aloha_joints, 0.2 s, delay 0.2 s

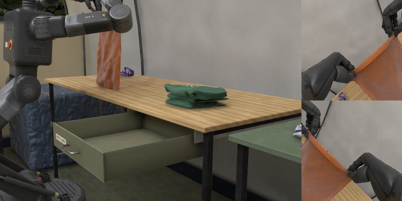R joints 101 34 -45 123 57 -99 55, 453 -84 1213, 46 15 -87, 83 27 49, 0, tips 15 39 125, 21 52 126, 5 53 126, -13 47 122, -28 48 110. L joints 140 55 -92 124 75 -66 63, 453 131 1213, 46 -15 -87, -83 27 -49, 0, tips 16 -36 125, 21 -50 126, 4 -50 126, -13 -47 122, -27 -49 109. Torso joints 234. Base. Camera -423 -1745 1062, 54 82 -18, 83 -55 0
[2.444, 0.955, -1.608, 2.171, 1.312, -1.148, 1.091, 0.00, 0.016, -0.036, 0.125, 0.021, -0.050, 0.126, 0.004, -0.050, 0.126, -0.013, -0.047, 0.122, -0.027, -0.049, 0.109, 1.754, 0.591, -0.785, 2.149, 1.002, -1.733, 0.964, 0.00, 0.015, 0.039, 0.125, 0.021, 0.052, 0.126, 0.005, 0.053, 0.126, -0.013, 0.047, 0.122, -0.028, 0.048, 0.110, 0.234, 0.000, 0.000, 0.000]

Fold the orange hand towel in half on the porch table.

[2.400, 0.928, -1.668, 2.129, 1.263, -1.101, 1.089, 0.00, 0.021, -0.082, 0.098, 0.018, -0.024, 0.112, 0.005, -0.034, 0.117, -0.013, -0.048, 0.122, -0.027, -0.049, 0.109, 1.692, 0.597, -0.818, 2.108, 0.954, -1.669, 0.925, 0.00, 0.021, 0.083, 0.098, 0.018, 0.024, 0.112, 0.005, 0.038, 0.118, -0.013, 0.047, 0.122, -0.028, 0.048, 0.110, 0.234, 0.000, 0.000, 0.000]
